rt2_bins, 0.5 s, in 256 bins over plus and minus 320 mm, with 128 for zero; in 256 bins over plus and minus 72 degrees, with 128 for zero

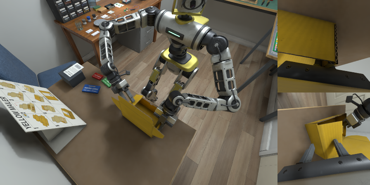R 501 26 79, 2 74 -67, -13 67 73, 63. L 501 242 24, 60 5 -80, -9 100 0, 9. Base. Camera 724 314 691, -41 -39 -83, -70 72 1

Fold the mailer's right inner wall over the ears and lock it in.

0 134 134 118 86 87 121 156 128 128 128 128 128 128 255 128 128 128
